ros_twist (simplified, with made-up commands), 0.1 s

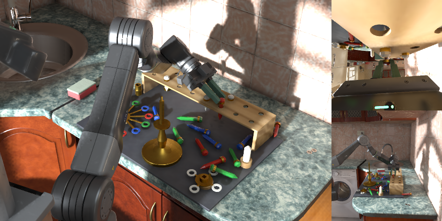R 664 -147 128, -31 -82 -47, 94 -33 -4, 20. Base. Camera -538 -454 996, 74 30 -60, 38 -92 0

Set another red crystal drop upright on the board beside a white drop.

twist: {linear: {x: 0.001, y: 0.000, z: -0.043}, angular: {x: 0.00, y: 0.00, z: 0.00}}
gripper: {position: 0.000}
cmd_vel: {linear: {x: 0.000, y: 0.000}, angular: {z: 0.00}}
